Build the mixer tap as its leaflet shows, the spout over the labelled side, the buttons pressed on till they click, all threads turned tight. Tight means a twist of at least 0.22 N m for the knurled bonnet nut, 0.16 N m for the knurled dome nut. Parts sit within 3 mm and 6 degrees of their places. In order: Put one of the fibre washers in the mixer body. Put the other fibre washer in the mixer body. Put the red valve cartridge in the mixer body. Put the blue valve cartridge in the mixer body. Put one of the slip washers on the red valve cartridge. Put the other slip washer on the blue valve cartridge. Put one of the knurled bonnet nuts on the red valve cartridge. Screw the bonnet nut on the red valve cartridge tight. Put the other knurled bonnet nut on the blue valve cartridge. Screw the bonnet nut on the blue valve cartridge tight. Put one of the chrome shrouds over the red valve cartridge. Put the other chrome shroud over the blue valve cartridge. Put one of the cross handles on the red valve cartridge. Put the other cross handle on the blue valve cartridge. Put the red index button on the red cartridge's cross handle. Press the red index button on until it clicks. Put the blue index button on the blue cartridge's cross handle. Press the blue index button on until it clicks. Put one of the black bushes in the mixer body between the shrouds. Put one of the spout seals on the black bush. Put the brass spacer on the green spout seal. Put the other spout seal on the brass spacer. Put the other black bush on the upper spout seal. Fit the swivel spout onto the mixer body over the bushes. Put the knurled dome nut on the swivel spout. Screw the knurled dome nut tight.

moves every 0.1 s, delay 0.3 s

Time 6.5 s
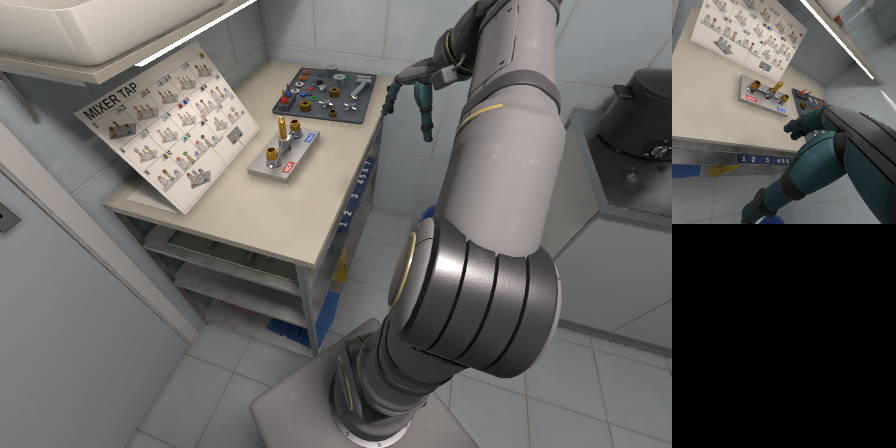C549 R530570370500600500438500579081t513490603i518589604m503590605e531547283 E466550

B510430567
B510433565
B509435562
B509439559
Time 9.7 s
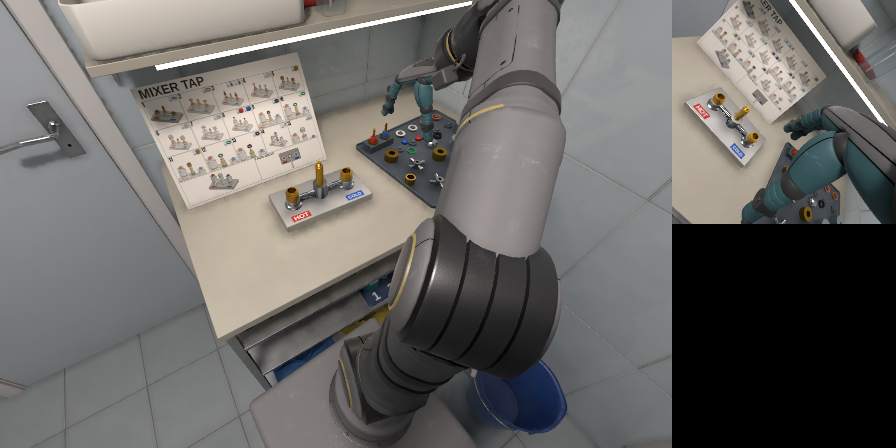C550 R528570364500600500443500582081t513490603i518589604m503590605e520547275 E466550

B504493500
B504493500
B505492500
B505492500
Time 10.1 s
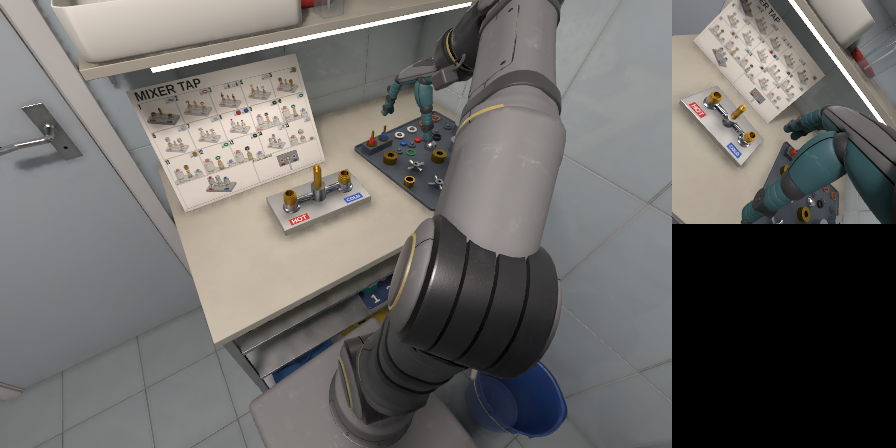C550 R530570364500600500444500583081t513490603i518589604m503590605e521547275 E466550

B506491500
B506491499
B506490499
B505490500
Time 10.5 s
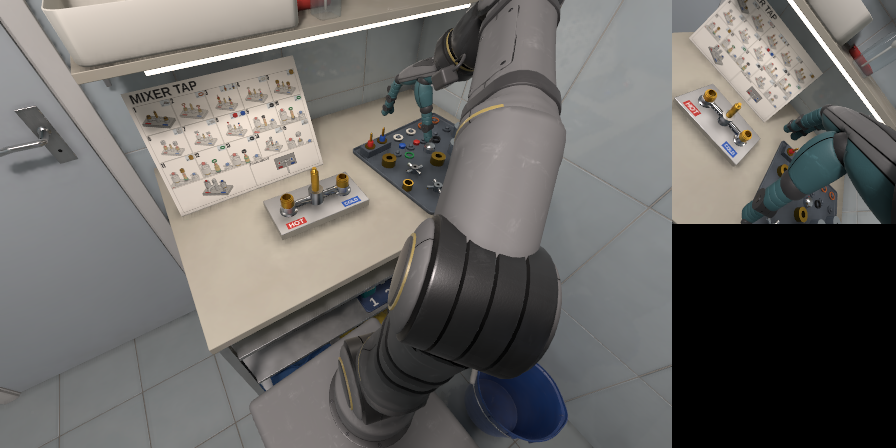C550 R530570364500600500444500583081t513490603i518589604m503590605e522547275 E466550

B506490500
B506491500
B506491500
B505491500
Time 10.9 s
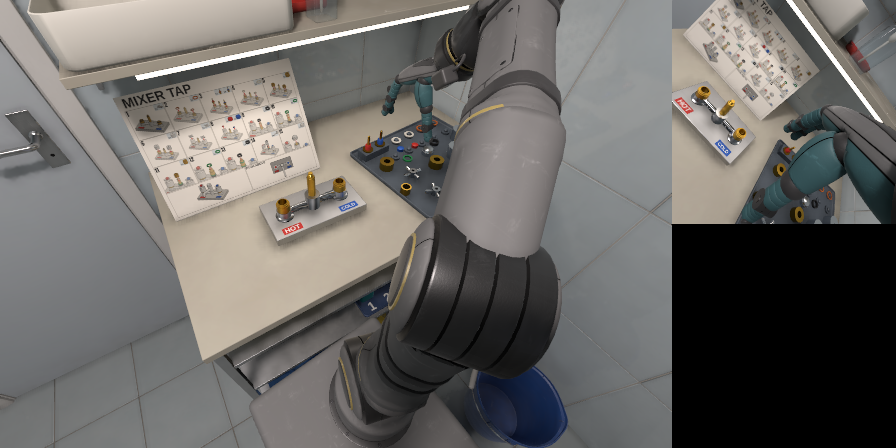C549 R531568366500600500444500583081t513490603i518589604m503590605e523545277 E466550

B505491500
B506491500
B506491500
B505491500
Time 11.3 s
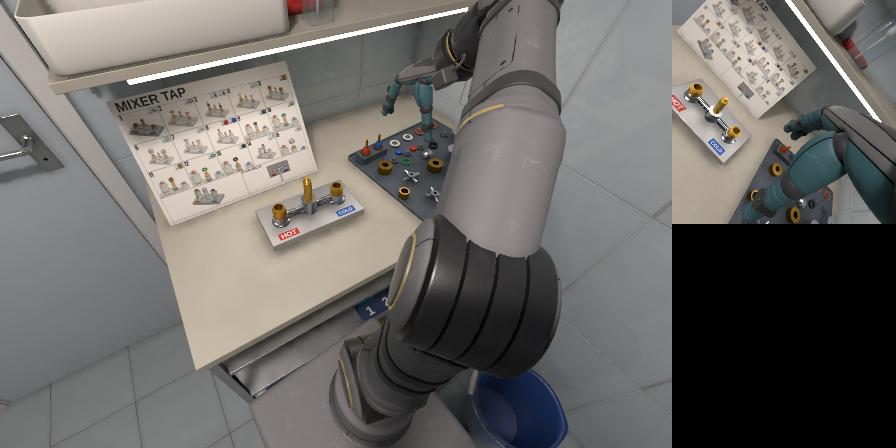C550 R528566365500600500444500583081t513490603i518589604m503590605e520543275 E466550

B504492500
B504493500
B504494500
B504494500
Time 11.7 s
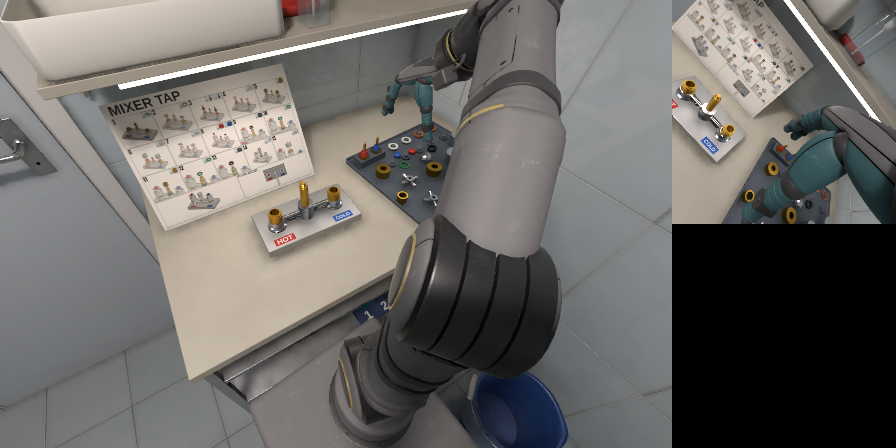C549 R532567366500600500444500583081t513490603i518589604m503590605e524544277 E466550

B503495500
B503496500
B502496500
B502497500
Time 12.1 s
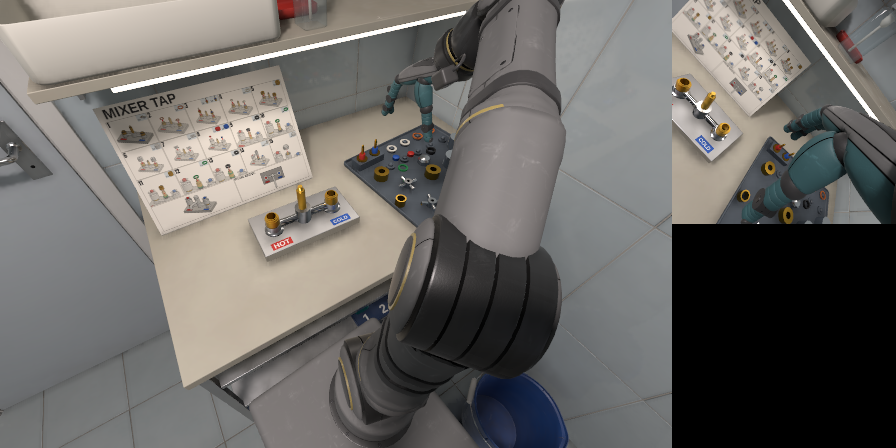C550 R530569367500600500443500582081t513490603i518589604m503590605e523546277 E466550

B501498500
hold
hold
hold
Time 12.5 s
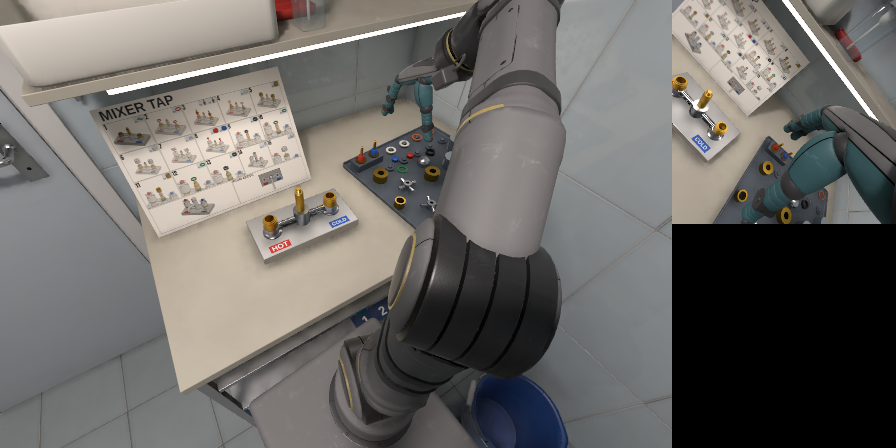C549 R530569367500600500444500583081t513490603i518589604m503590605e521546277 E466550

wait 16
B499498499
B496488496
B491474490
B486463486
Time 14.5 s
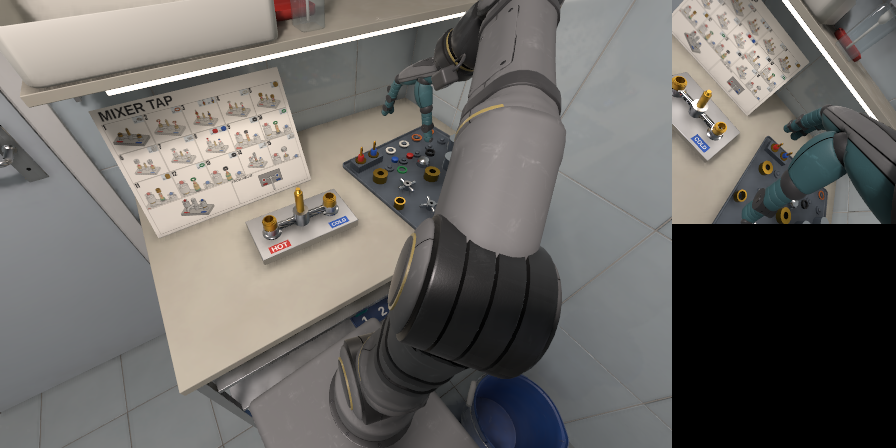C549 R529569367500600500444500583081t513490603i518589604m503590605e521546277 E466550

B485461485
B489469489
hold
hold
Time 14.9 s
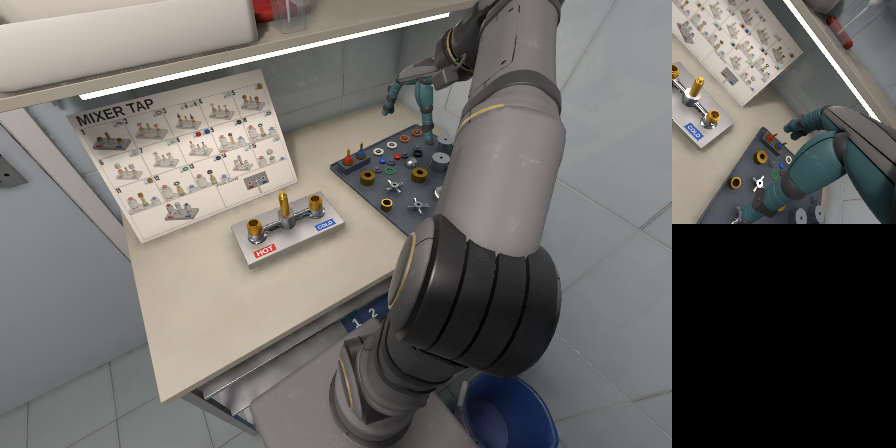C549 R536570367500600500444500583081t513490603i518589604m503590605e529547277 E466550

hold
hold
hold
hold
